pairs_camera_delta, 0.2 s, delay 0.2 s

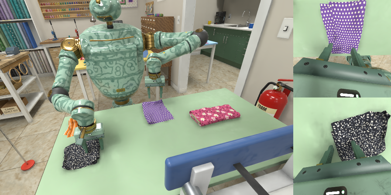R -235 229 650, 1 86 51, -96 15 -22, 56. L 51 -11 870, 5 86 51, -100 4 3, 58. Base. Camera 1338, -5 -86 -51

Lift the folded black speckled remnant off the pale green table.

R: position x=+1 y=+8 z=+4 rotation rx=-0.1 ry=+0.0 rz=+0.0 | L: position x=+0 y=+0 z=+0 | base forward=+0 left=+0 turn_left=+0.0
